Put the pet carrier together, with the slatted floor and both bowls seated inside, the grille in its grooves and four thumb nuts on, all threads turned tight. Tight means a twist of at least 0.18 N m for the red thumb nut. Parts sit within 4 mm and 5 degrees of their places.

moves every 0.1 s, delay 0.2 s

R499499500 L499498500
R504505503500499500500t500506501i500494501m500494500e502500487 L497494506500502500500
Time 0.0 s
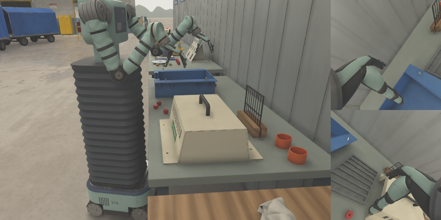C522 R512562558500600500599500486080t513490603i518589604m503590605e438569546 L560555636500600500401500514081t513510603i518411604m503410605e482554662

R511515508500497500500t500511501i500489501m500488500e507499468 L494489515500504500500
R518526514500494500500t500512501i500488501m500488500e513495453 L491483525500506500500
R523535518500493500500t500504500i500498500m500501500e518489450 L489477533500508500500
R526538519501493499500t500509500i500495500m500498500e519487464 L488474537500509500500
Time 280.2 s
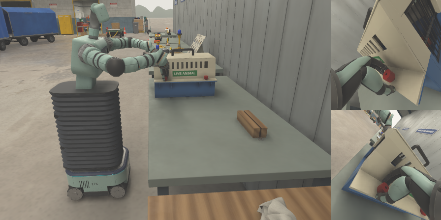C522 R497592615503597522518478596031t513517604i518561605m503561605e439559533 L491593700520598492410521537035t507487604i519439606m503439606e418553772

R498499501 L498496496500493499500t517491500
Rt497503500m501504501 Lt519490500
R497499502 Lt521489499
Rt498502500i500497501m500497501 L499498495t512492500i499507499m500506499
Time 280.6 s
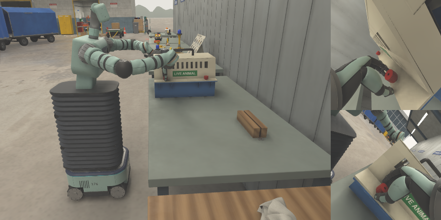C522 R497592614495597524483475595031t515515605i518561605m503558605e446562540 L492593700523597499403523503035t503487604i519439606m503439606e425556768

R499500501i500496500 L500498495t497500500
Rt499501500i500495500m500495500 L499498495500500500500t494502501i499507500m500506500
Ri500494500m500494500 L499498497i499505500m500505500
R499499500500501500500m500494499 L499498498500501500500i500505500m501500500
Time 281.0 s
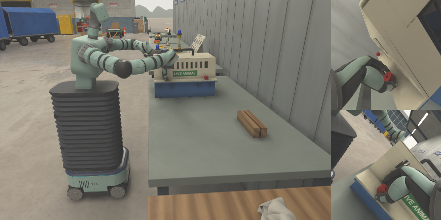C522 R496592614495597524483475595029t513515605i518559605m503557606e446562541 L491592698523597499403523503025t516482604i518444605m503444605e426556767

R499499500500502500500i500495500m500494500 L499498498500502500500t499497499i500502499m501502499
R498499500499510499500i500494500m500499500 L498498499500510500500t500491498i500504498m500503498
R498499500499529499500i500494500 L498499501501529501500t501486497i499507497m500505498
R497500500499543499500t500507499i500498499m500497499 L498499502501543501500t501489498
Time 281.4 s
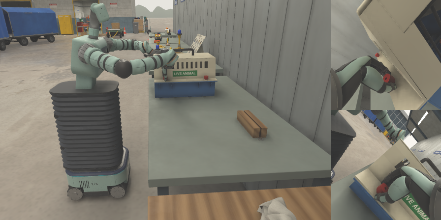C522 R497592614495597524484476596025t514515605i518553606m503552606e446562540 L492592697523597499403523504024t513483605i518448606m503445606e427557766

R497499500500545499500t501512498i500496498m500494498 L499498503500545499500t500489498m500505499
R497499500501542499500t502517496i499492496m500491496 L501498503499542499500t499488497i500508498m500506498
R497499501501540499500t503516496i499490496m501489495 L503498503499540499500t499487497m501507498e503510498
R497499502500539500500e502505501 L503498503499539499500t497486497
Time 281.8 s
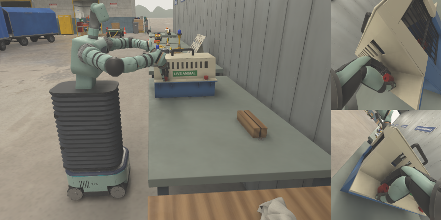C522 R497592615509597520537478590022t512517605i518551606m503553607e436556530 L491592696518598488419522555020t514480604i517449605m503446605e418552772

R498499502500541500500t503513497 L503499502499542500500m501505498
R499498501500547499500m500486494 L503499501499547500500t494487497i499509497
R499498500500543498500 L502498500499542500500
R499497500500524498500 L501498500499524499500
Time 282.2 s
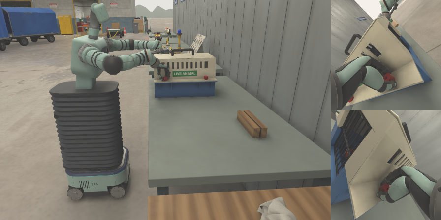C522 R496592615519597512582478553018t513521604i518550605m504555607e437555530 L491592697507597479466523591019t517480604i518448605m504447605e423558769

hold
hold
L498498499
R498498500
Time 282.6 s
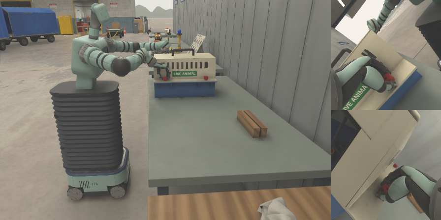C522 R497592615524597503596476518017t514521604i518549605m502553606e444558537 L492592697499597476504524597020t515480605i518449605m504446605e431562762

hold
Rt499512497i500493497
hold
Lt496486496i499507497m500507497
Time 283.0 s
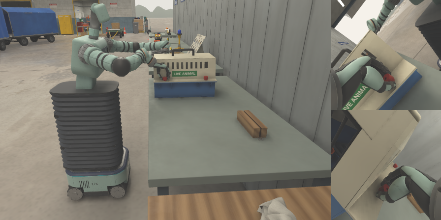C522 R497592615524597503596476518017t514521604i518549605m502553606e444558537 L492592697499597476504524597020t514480605i518449605m504446605e431562762

hold
R499498499
Ri499495498m502487494
hold
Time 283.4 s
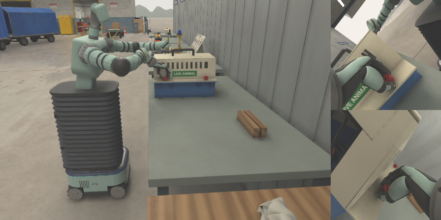C522 R497592615524597503595476518017t513521604i518548604m502553606e444558537 L492592697499597476504524597020t513480604i518450605m503446605e431562762

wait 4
R498498499t500508498i500497499m500491496 Lt498491498i500505499m500505498
R498497499500498500500t500502500i500499500m500498499 L499498499500498500500t500498500i500501500m500501500
R498497499500494499500t500499500i500501500m500501500 L499498499500494500500t500501500i500499500m500499500
R498498498500487500500t500499500i500501500m501501500 L498498499500487500500t500501500i500499500m500498500
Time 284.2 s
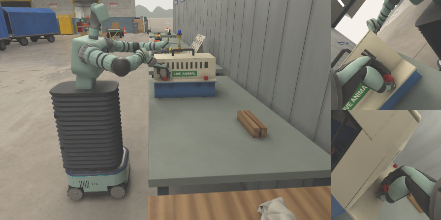C522 R497592615524597503596476518017t514520604i518548604m503553606e444559537 L492592697499597476504524597020t513480604i518449605m503446605e431562762

R498499498500472501500t500498500i500502500m500502500 L498498499500472500500t500501500i500498500m500498500
R498499497500459501500t499497500i500502500m500502500 L498499500501459500500t500502500i500497500m500497500
R499498497500456500500t499494500i500509500m500507499 L497499499500456500500t500503500i499493500m500494500
R500498497501458500500t499496500i500509501m500507499 L497498499499458500500t500501500i499492500m500495499
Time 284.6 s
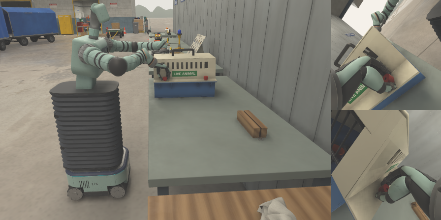C522 R496592615521597508589477540021t514518604i518550605m504555607e439557532 L492592697505597477480523595025t513483605i518447605m503444606e425560767

R502498497501460500500t499499500i500508501m500505499 L497498498499460500500t500499500
R503498499501460500500t499501500m500501499 L498499497500461500500i500498500m500499500e503506498
R502498500501458501500t499502500 L499498498500459500500m500501500
R501498500501455501500t500502500 L500498499499454499500
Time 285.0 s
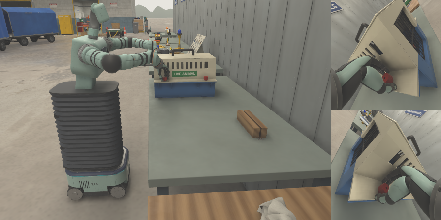C522 R496592614513598517554478582033t514514604i518558605m503562606e435553529 L491592697516597484431522569033t513484605i518440605m503438605e418552773

R500497500501459500500t500502500 L500497499500457499500
R499497502500476499500t500502500 L500496500500475499500m501503500
R498498502499492499500
R496498502m500503501 Lm500503499
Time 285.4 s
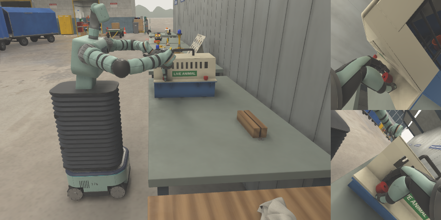C522 R497592614497597523488476596032t513516604i518561606m503560605e445560539 L491592696523597498403523507032t513483605i518439605m503437606e426558767

R497498502499500500500 Lm500503499
R498499502
R498499502i500495500m500497500 L500499502t500495500i500504500m500503499
Ri500494500m500495500 L501499504t500494500i500505500m500502499
